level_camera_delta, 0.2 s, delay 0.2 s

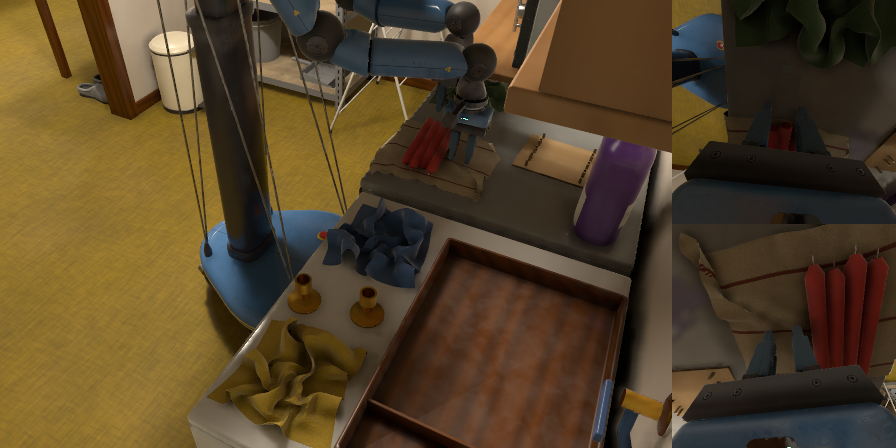R 285 733 1049, 0 100 0, -89 0 46, 26. L 283 720 1234, -1 100 0, 89 1 -46, 34. Base. Camera 1610, 0 67 74, 100 0 0

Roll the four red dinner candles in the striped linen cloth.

R500507501500500500500 L502508500500500500500 B500500500
